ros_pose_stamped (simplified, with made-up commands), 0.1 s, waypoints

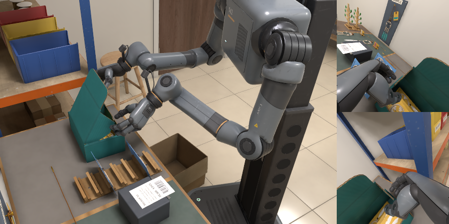R 598 -157 949, 47 71 -52, 74 -64 -21, 36, tips 18 21 124, 26 73 125, 6 74 125, -15 73 121. L 537 37 938, 77 -35 -53, -29 -94 20, 37, tips 18 -21 124, 26 -74 125, 6 -74 124, -13 -40 66. Base. Camera 567 981 1677, -18 -78 -60, -98 20 3
right_pose: {position: {x: 0.5978, y: -0.1571, z: 0.9491}, orientation: {x: -0.813, y: -0.316, z: -0.398, w: 0.283}}
right_gripper: {position: 0.0363}
right_thumb: {thumb_x: 0.0176, thumb_y: 0.0208, thumb_z: 0.1236}
right_index: {index_x: 0.0259, index_y: 0.0735, index_z: 0.1247}
right_middle: {middle_x: 0.0056, middle_y: 0.0738, middle_z: 0.1247}
right_ring: {ring_x: -0.0149, ring_y: 0.0729, ring_z: 0.1207}
left_pose: {position: {x: 0.5365, y: 0.0367, z: 0.9381}, orientation: {x: 0.871, y: -0.082, z: 0.459, w: 0.156}}
left_gripper: {position: 0.0367}
left_thumb: {thumb_x: 0.0178, thumb_y: -0.0207, thumb_z: 0.1238}
left_index: {index_x: 0.0260, index_y: -0.0742, index_z: 0.1251}
left_middle: {middle_x: 0.0056, middle_y: -0.0737, middle_z: 0.1243}
left_ring: {ring_x: -0.0131, ring_y: -0.0399, ring_z: 0.0657}
base: {forward: 0.0000, left: 0.0000, turn_left: 0.000}

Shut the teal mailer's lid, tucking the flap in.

right_pose: {position: {x: 0.5826, y: -0.1612, z: 0.9572}, orientation: {x: -0.813, y: -0.315, z: -0.400, w: 0.282}}
right_gripper: {position: 0.0365}
right_index: {index_x: 0.0263, index_y: 0.0745, index_z: 0.1253}
right_middle: {middle_x: 0.0056, middle_y: 0.0728, middle_z: 0.1249}
right_ring: {ring_x: -0.0149, ring_y: 0.0731, ring_z: 0.1207}
left_pose: {position: {x: 0.5212, y: 0.0319, z: 0.9460}, orientation: {x: 0.870, y: -0.088, z: 0.461, w: 0.152}}
left_gripper: {position: 0.0371}
left_thumb: {thumb_x: 0.0168, thumb_y: -0.0202, thumb_z: 0.1238}
left_index: {index_x: 0.0256, index_y: -0.0742, index_z: 0.1251}
left_middle: {middle_x: 0.0056, middle_y: -0.0731, middle_z: 0.1242}
left_ring: {ring_x: -0.0133, ring_y: -0.0399, ring_z: 0.0662}
base: {forward: 0.0008, left: 0.0000, turn_left: 0.000}
